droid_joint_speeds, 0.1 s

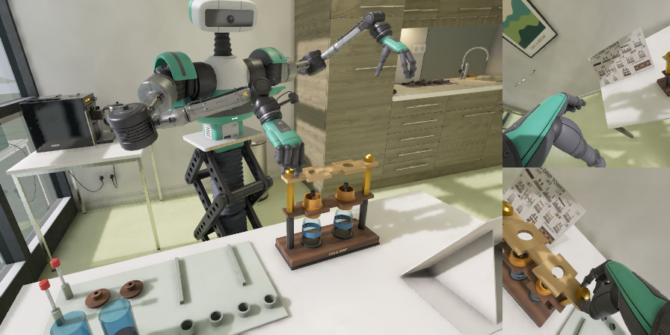R joints 72 47 -70 122 44 -91 73, 474 -112 1017, 0 0 -100, 100 -9 0, 9, tips 10 29 125, 21 63 126, 7 44 70, -10 40 62, -22 40 56. L joints 88 98 -56 103 93 -81 6, 410 489 1205, -1 0 -100, -100 1 1, 96, tips 15 12 123, 21 -106 124, 4 -106 125, -13 -107 122, -28 -104 102. Torso joints 307. Base. Camera 952 -597 1309, -74 55 -38, 62 79 -5

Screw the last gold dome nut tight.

[0.00, 0.00, 0.00, 0.00, 0.00, 0.00, 0.00, 1.00, 0.011, 0.007, -0.006, -0.009, -0.005, 0.004, 0.000, 0.000, 0.000, 0.000, 0.000, 0.000, 0.000, 0.000, 0.000, 0.00, 0.00, 0.00, 0.00, 0.00, 0.00, 0.00, 0.00, 0.000, 0.000, 0.000, 0.000, 0.000, 0.000, 0.000, 0.000, 0.000, 0.000, 0.000, 0.000, 0.000, 0.000, 0.000, 0.000, 0.000, 0.000, 0.00]
